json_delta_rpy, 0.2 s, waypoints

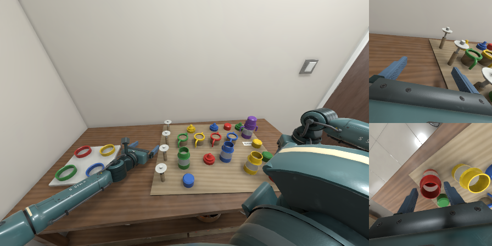R 130 -559 928, 0 0 -100, 84 55 0, 64. L 596 -154 879, 63 -72 -31, -75 -66 -1, 110. Base. Head -35 34. Camera 102 -51 1333, 68 -47 -56, -57 -82 0

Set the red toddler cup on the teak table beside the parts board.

{"right": {"position": {"x": -0.6, "y": -0.8, "z": -11.0}, "rotation": {"roll": -0.1, "pitch": 0.0, "yaw": 0.0}}, "left": {"position": {"x": 0.1, "y": 0.0, "z": -0.1}}, "head": {"pan": 0.1, "tilt": 0.0}}
